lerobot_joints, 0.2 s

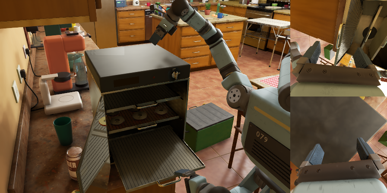R joints 25 119 18 110 -79 100 58, 370 -554 1538, 45 -38 -81, -64 -77 0, 94. L joints 42 19 -51 120 -123 63 80, 477 -59 1122, 21 -85 -49, 0 -50 87, 94. Torso joints 372. Camera 812 451 1798, -31 -83 -46, -93 36 -1
{"right_j1.pos": 24.6, "right_j2.pos": 119.1, "right_j3.pos": 17.8, "right_j4.pos": 110.1, "right_j5.pos": -78.7, "right_j6.pos": 100.4, "right_j7.pos": 58.1, "right_grip.pos": 100, "left_j1.pos": 41.5, "left_j2.pos": 19.1, "left_j3.pos": -50.6, "left_j4.pos": 119.8, "left_j5.pos": -123.2, "left_j6.pos": 62.8, "left_j7.pos": 80.2, "left_grip.pos": 100, "t1.pos": 371.5}

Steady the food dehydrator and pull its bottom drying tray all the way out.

{"done": true}
